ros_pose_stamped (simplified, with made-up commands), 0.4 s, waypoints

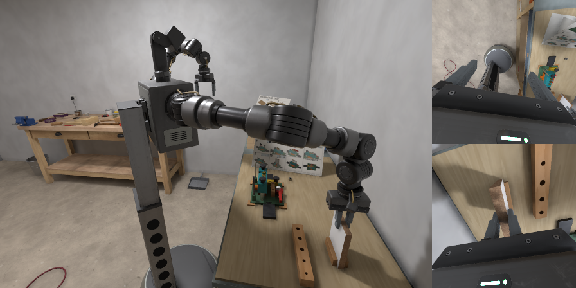R 441 -665 151, 0 0 -100, -79 61 0, 18. L 359 260 488, 0 0 -100, 57 -82 0, 110. Base. Camera -157 -1001 691, 38 85 -37, 90 -43 -5
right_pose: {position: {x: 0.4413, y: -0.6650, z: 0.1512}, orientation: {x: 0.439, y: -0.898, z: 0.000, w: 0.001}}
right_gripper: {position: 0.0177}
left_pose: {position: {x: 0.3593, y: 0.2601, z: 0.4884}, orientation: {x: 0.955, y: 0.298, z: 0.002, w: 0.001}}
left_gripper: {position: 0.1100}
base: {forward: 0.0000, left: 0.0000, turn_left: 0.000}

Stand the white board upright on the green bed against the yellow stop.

right_pose: {position: {x: 0.4422, y: -0.6505, z: 0.2331}, orientation: {x: 0.439, y: -0.898, z: 0.000, w: 0.000}}
right_gripper: {position: 0.0004}
left_pose: {position: {x: 0.3591, y: 0.2605, z: 0.4885}, orientation: {x: 0.955, y: 0.298, z: 0.002, w: 0.001}}
